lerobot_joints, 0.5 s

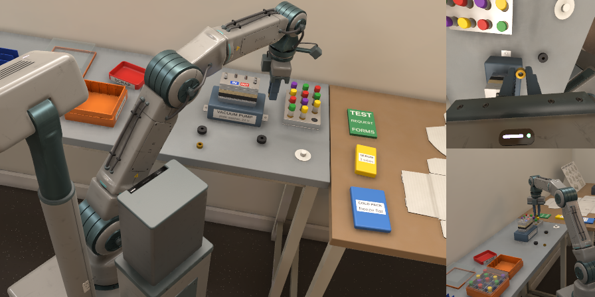R joints 94 26 -1 66 0 88 42, 16 -550 129, 0 1 -100, -69 72 1, 17. Torso joints 306. Base. Camera -530 353 931, 43 -56 -70, -73 -67 9
{"j1.pos": 94.1, "j2.pos": 26.4, "j3.pos": -0.7, "j4.pos": 66.1, "j5.pos": 0.3, "j6.pos": 88.1, "j7.pos": 41.6, "grip.pos": 15, "t1.pos": 306.1, "forward.pos": 0.0, "left.pos": 0.0, "turn_left.pos": 0.0}

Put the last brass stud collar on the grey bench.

{"j1.pos": 99.8, "j2.pos": 27.7, "j3.pos": -0.4, "j4.pos": 80.2, "j5.pos": -0.2, "j6.pos": 72.4, "j7.pos": 21.4, "grip.pos": 9, "t1.pos": 306.2, "forward.pos": 0.0, "left.pos": 0.0, "turn_left.pos": 0.0}
